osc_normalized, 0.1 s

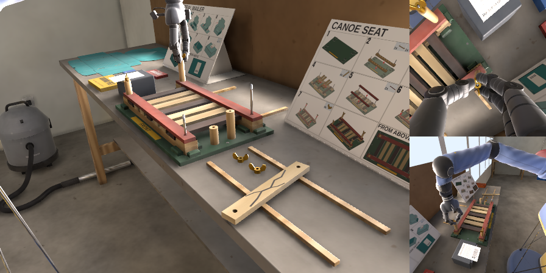R 783 172 964, -1 -1 -100, 65 76 -1, 2, tips 0 -16 175, 15 5 176, -15 13 178. Base. Camera 256 -958 1244, 42 80 -43, 86 -50 -8

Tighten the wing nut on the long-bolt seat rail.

[-0.002, 0.002, 0.003, -0.005, -0.007, -0.257, 1.00, 0.000, 0.000, 0.000, 0.000, 0.000, 0.000, 0.000, 0.000, 0.000, 0.000, 0.000, 0.000]
